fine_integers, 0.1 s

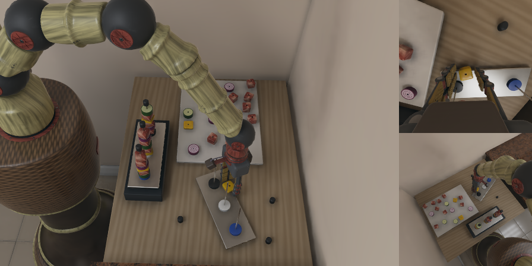R 635 -196 33, 0 0 -100, 24 -97 0, 50. Base. Camera 439 -770 1138, 9 58 -81, 99 -13 1
63536,-19622,3299,-31179,-3740,-25,4980,0,0,0

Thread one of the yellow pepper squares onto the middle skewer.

63518,-19611,3188,-31181,-3744,-33,3179,8,2,0
